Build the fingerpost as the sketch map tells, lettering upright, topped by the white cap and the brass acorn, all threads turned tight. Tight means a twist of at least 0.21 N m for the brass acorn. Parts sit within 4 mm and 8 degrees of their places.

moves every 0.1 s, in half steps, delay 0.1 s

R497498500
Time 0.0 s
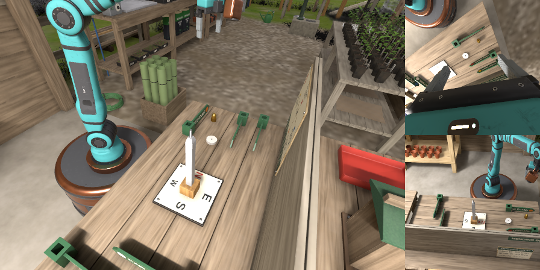C543 R511567476500600500566500575110

R492498494496500495500
R487500485491500489500
R478502474483500480500
R470504463475500472500
R464506454470500465500
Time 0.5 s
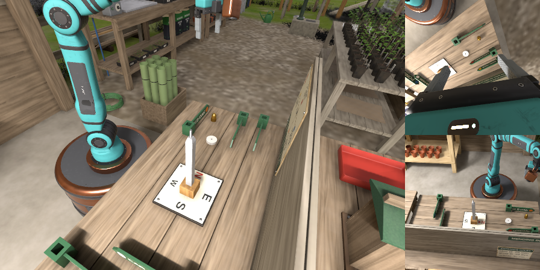C543 R510567474504600496566500575110

R459506448467500462500
R455508443468500461500
R451508441467500462500
R446510435466500463500
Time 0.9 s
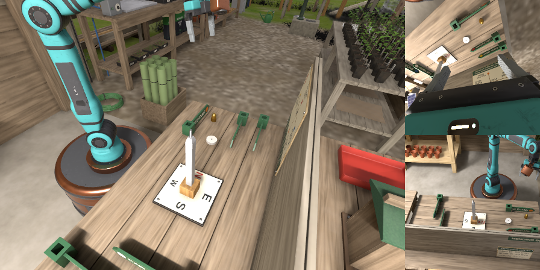C543 R504569466523595480566500575110

R439510431467500462500
R430510422466502463500
R423512417467502462500
R422512418469502465500
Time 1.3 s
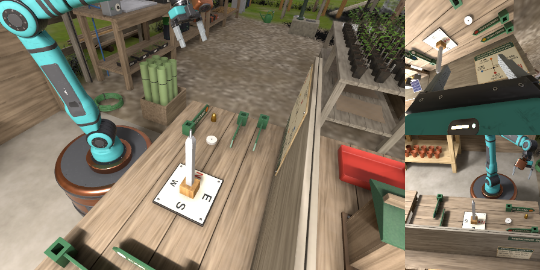C543 R496571455541584464566500575110

R427512425472500471500
R440508440480500477500
R455506457485500484500
R472504474
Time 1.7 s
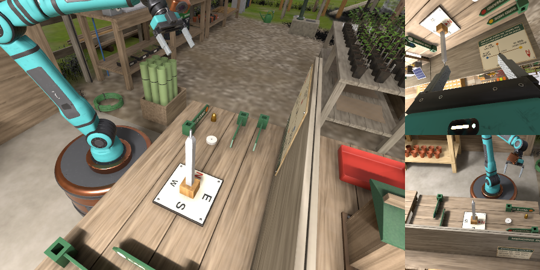C543 R484573443554569452567500575110

R485502487
hold
R497498500498500499500
R499498502
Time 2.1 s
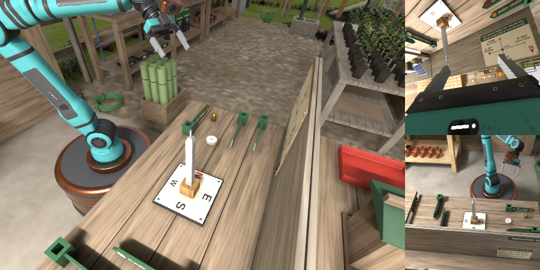C543 R481574439557565449567500574110

hold
hold
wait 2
R498496503
hold
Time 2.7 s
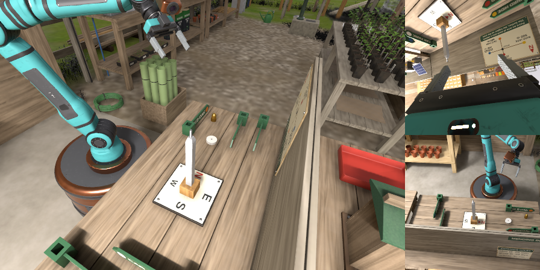C543 R481574439557564449567500574110

hold
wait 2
E505510
E516535
E531569
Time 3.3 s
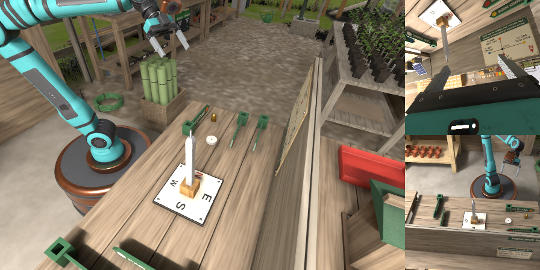C543 R481573440557564449567500574110

E545600
E553617
E551613
E541589
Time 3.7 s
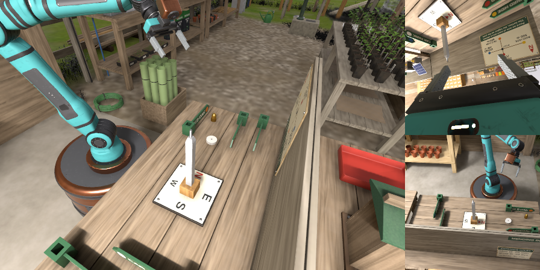C543 R481573440557564449567500574110

hold
hold
hold
R499498501
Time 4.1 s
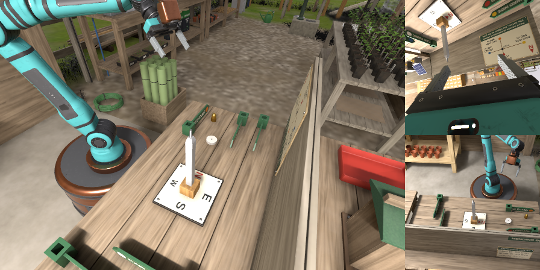C543 R481573440557564449567500574110

hold
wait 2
R513508502501492501500
R527518503503482503500
R546532504504468504500
